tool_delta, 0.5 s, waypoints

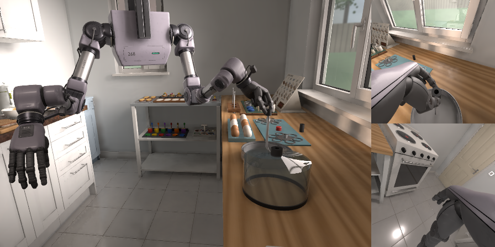R -408 290 579, 0 100 0, 38 0 -93, 96, tips 15 -12 123, 26 105 124, 5 106 125, -16 106 122, -40 102 103. L 326 215 918, 26 85 -47, -77 -11 -62, 7, tips 14 -31 124, 22 -61 125, 5 -45 63, -12 -43 56, -28 -40 51. Base. Camera 1276, -1 27 96, 100 4 0

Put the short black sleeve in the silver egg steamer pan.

R500500500 L433485609500500500493t506477492i498522490r500500500l500500500 B500500500
